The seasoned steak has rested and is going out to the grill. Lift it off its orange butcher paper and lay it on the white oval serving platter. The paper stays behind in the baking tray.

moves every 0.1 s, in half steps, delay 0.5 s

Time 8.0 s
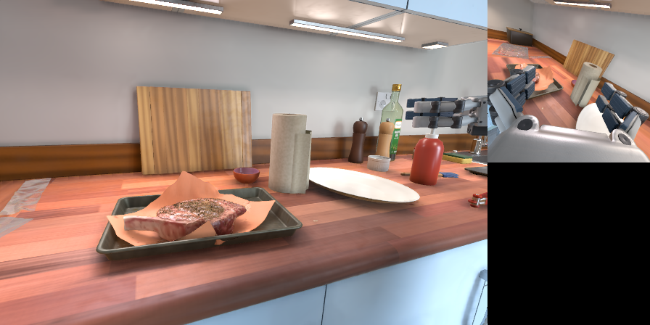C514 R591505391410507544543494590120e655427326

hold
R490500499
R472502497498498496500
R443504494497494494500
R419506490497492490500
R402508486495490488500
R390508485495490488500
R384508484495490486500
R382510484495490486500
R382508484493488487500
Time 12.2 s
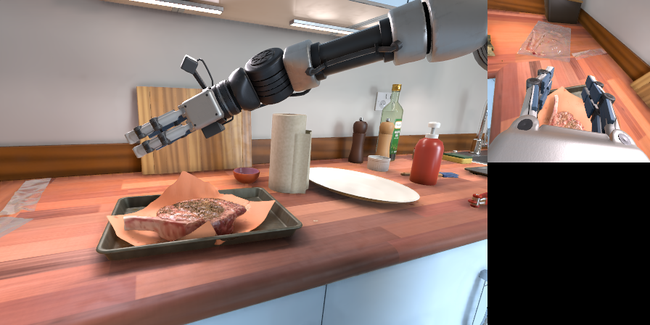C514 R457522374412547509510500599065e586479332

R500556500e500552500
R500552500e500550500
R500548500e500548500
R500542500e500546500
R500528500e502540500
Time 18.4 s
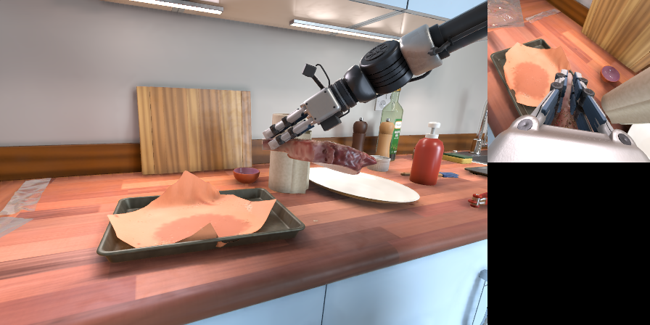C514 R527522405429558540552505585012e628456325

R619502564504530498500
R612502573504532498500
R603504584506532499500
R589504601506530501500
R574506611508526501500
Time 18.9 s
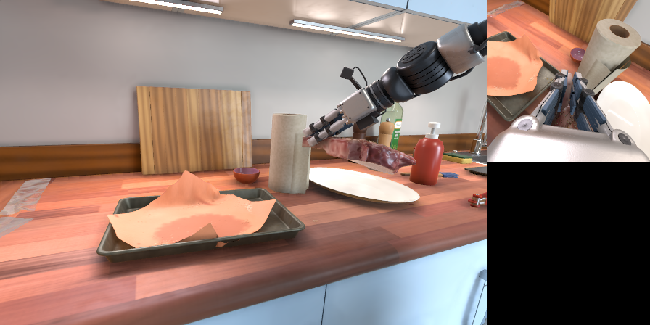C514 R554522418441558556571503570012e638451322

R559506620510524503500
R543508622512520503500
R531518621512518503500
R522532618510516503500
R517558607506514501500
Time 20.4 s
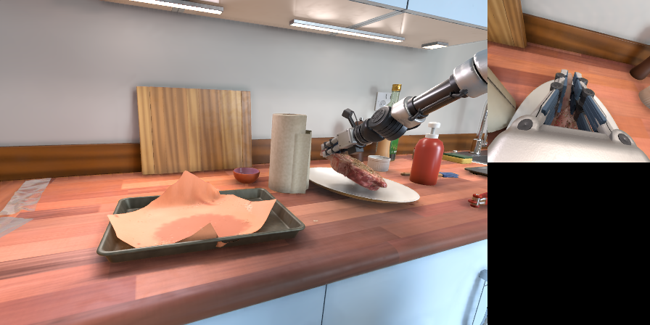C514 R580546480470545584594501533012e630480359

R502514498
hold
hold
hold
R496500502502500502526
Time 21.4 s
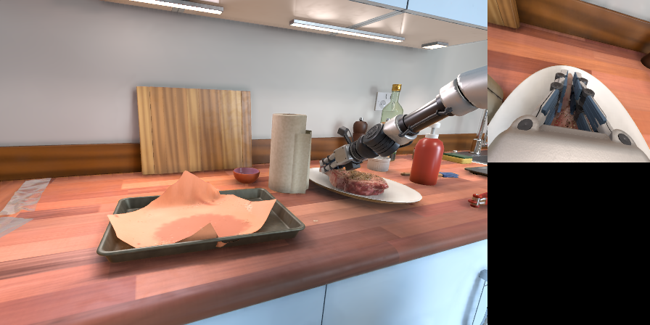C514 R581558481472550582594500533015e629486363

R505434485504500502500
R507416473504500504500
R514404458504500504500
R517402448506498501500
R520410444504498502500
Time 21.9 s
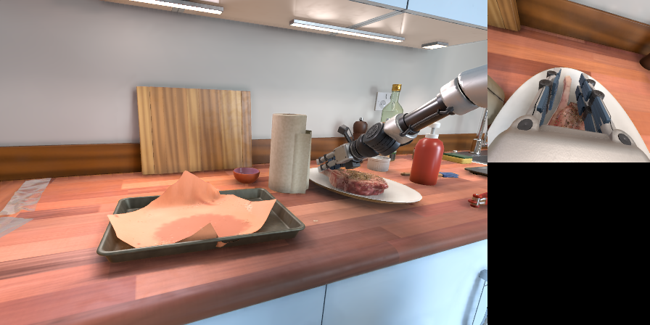C514 R581555481472549582595500533042e629484362

R518424446
R515444456502500502500
R511462467
R506482483
R503492494
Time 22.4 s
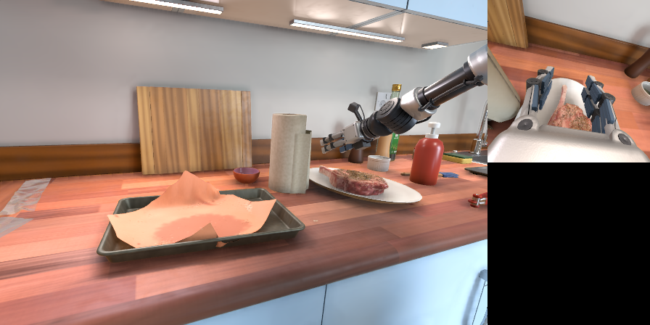C514 R584534471470545584594500533065e634469350

hold
hold
hold
hold
hold
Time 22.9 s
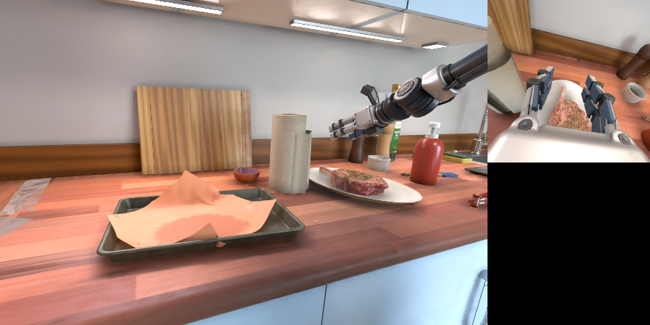C514 R586525464470544585594501533065e637462342

hold
hold
hold
hold
hold
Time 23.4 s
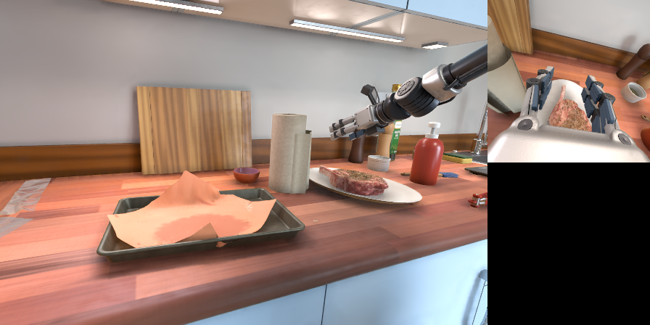C514 R586525464470544585594501533065e637462342

hold
hold
hold
hold
hold
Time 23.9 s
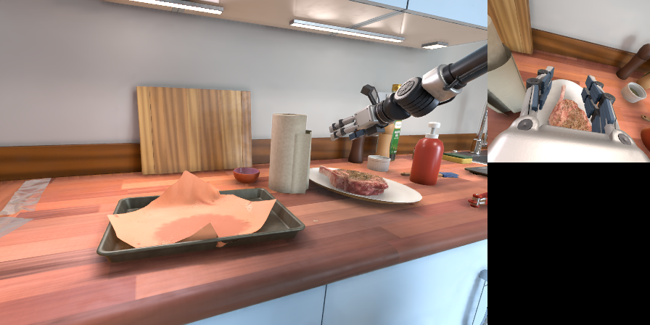C514 R586525464470544585594501533065e637462342

done
